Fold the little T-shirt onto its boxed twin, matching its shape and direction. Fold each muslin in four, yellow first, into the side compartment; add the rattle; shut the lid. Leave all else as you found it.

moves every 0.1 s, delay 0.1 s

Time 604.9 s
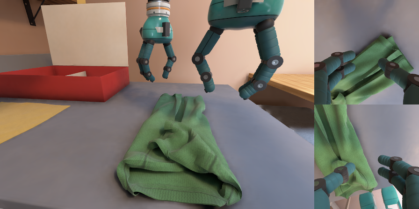C522 R530514313500600499585500448038t500472645i512527647m488527647e593432281 L499516356500600502579499562038t500528645i512473647m488473647e439449312 E508522

R505501527500519500500 L501502506499488500500
R504501527500519499500 L501502506500488500500
R504501528501519499500 L501502506500488500500
R504502528501519500500 L501502506500487500500
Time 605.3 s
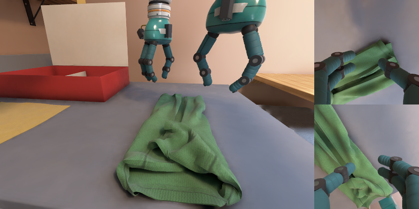C522 R532514323500600499570499429038t500472645i512527647m488527647e590434283 L500516358499600501568499573038t500528645i512473647m488473647e442451312 E508522

R504503528500518500500 L502502506500487500500
R504503528500518500500 L502502506500488499500
R503503527500518500500 L501502506499488499500
R503503525500518500500e485504508 L502502506499489499500
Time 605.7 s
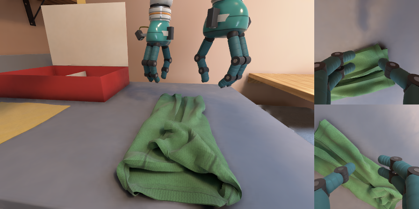C522 R534515336500600499548500412038t500472645i512527647m488527647e585437287 L500517361500600500553500585038t500528645i512473647m488473647e445452312 E508522

R502504524500517500500 L503503506500489499500
R501503524501516500500 L503505505500489499500
R502505522501516500500 L504508505499490498500
R502504520501515500500 L506510505499491498500
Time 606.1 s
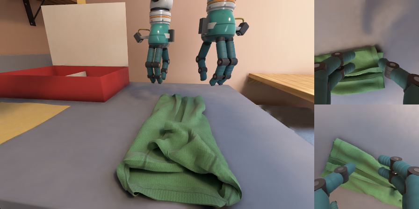C522 R535517346500600499524500403038t500472645i512527647m488527647e579440290 L501519363502600499538500592038t500528645i512473647m488473647e448454312 E508522

R501506518500514501500 L506510504500491498500
R499509516500513502500 L506510503500491499500
R497513516500512502500 L506510504500492499500
R496516515500511503500 L506510504500493498500
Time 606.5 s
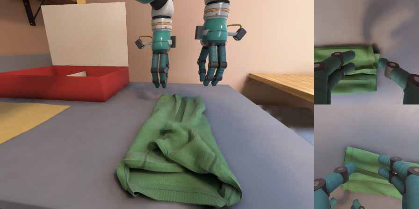C522 R535521355497600500501500400038t500472645i512527647m488527647e574446293 L504524365504600499524500597038t500528645i512473647m488473647e451458312 E508522

R496517513500510503500 L506510504500493498500
R496516512501509502500 L505509503499493499500
R496514510501508502500 L504507502500495499500
R498509506500505501500 L502504501500497499500
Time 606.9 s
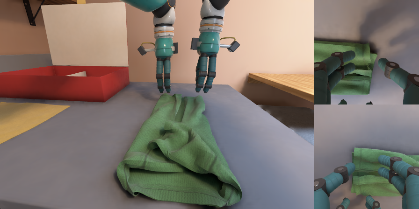C522 R533527359494600500489500401038t500472645i512527647m488527647e570452295 L507527366506600499516500599038t500528645i512473647m488473647e454461311 E508522

L500501501500499500500
hold
hold
R500503500501500501500 L501504500
